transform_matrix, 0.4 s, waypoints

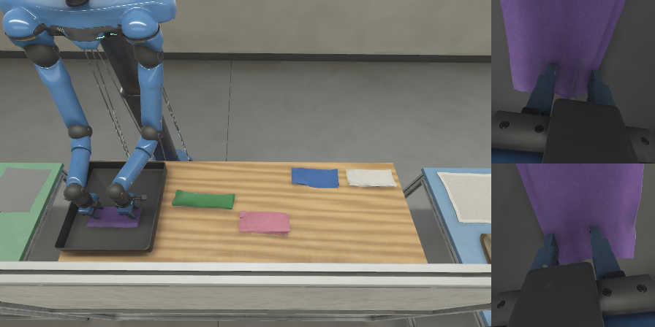R 536 -116 19, 0 0 -100, 100 -1 0, 43. L 534 60 21, 0 0 -100, -100 0 0, 43. Base. Camera 1043 609 1278, -54 0 -84, -1 100 1
right matrix: 0.005 1.000 0.001 0.536 1.000 -0.005 -0.004 -0.116 -0.004 0.001 -1.000 0.019; gripper: 0.043
left matrix: -0.004 -1.000 0.003 0.534 -1.000 0.004 -0.004 0.060 0.004 -0.003 -1.000 0.021; gripper: 0.043
base: 0.000 0.000 0.000

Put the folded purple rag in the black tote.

right matrix: 0.005 1.000 -0.003 0.535 1.000 -0.005 -0.003 -0.116 -0.003 -0.003 -1.000 0.035; gripper: 0.040
left matrix: -0.009 -1.000 0.000 0.534 -1.000 0.009 0.001 0.060 -0.001 0.000 -1.000 0.038
base: 0.000 -0.001 0.000
